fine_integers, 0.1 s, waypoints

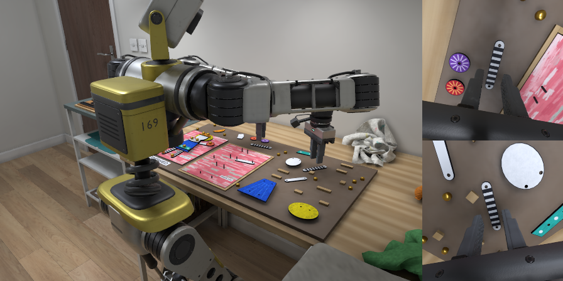R 498 -211 58, 0 0 -100, 49 87 0, 28. L 523 47 59, 0 0 -100, -97 -26 0, 27. Base. Camera -427 -668 555, 63 67 -40, 72 -70 -3
49780,-21104,5798,8002,30369,-35,2814,52258,4717,5853,-24876,19145,-29,2667,0,0,0

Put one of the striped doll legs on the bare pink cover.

49642,-21077,4898,8063,30339,-40,2814,52243,4752,5787,-24931,19189,-62,2667,-2,2,3
